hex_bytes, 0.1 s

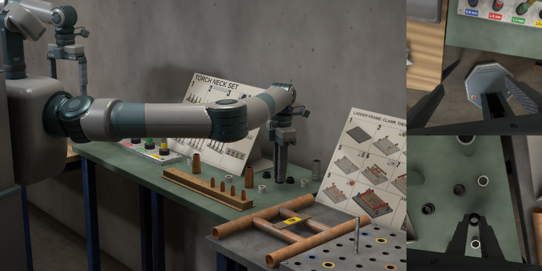R 233 716 1937, 0 100 0, 29 0 -96, 21. L -470 516 2252, 0 100 0, 83 0 -55, 128. Base. Camera 757, 0 29 96, 100 1 0

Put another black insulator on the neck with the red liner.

76170679C7FE8097F5DD9800800800800800800000800800800
